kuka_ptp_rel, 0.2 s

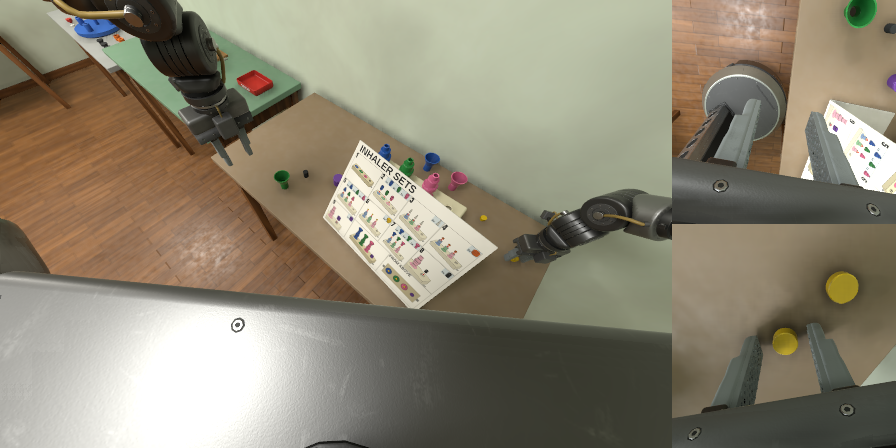R joints 80 66 -122 89 -48 -3 -67, 408 -544 861, 0 0 -100, 0 -100 0, 40. L joints 122 36 -117 118 -72 19 34, 470 261 1171, 0 0 -100, 71 -71 0, 40. Torso joints 864. Camera 114 6 1541, 47 4 -88, 9 -100 0

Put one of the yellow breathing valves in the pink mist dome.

R: PTP_REL {A1 0.01, A2 0.05, A3 0.00, A4 0.07, A5 -0.03, A6 -0.02, A7 -0.01}
R: GRIP(14.8)
L: PTP_REL {A1 0.03, A2 0.03, A3 0.01, A4 0.08, A5 0.00, A6 -0.01, A7 0.05}
